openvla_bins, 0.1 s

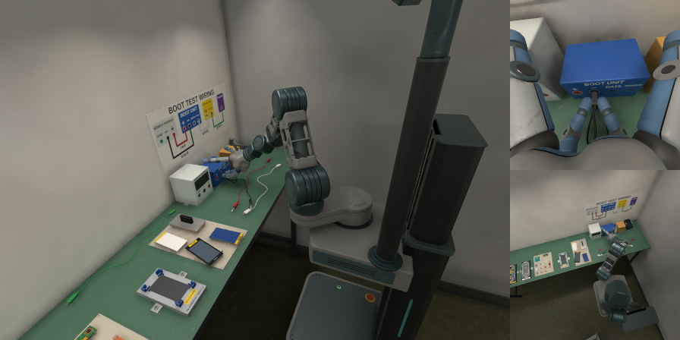R -144 5 1191, -69 43 59, 72 29 63, 125, tips 0 -126 136, 126 0 136, 0 18 161, -19 0 161. Base. Camera 635, -9 -87 -49

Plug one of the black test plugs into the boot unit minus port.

127 128 128 128 128 128 176 128 128 128 128 128 128 128 128 128 128 128 128 128 128 128
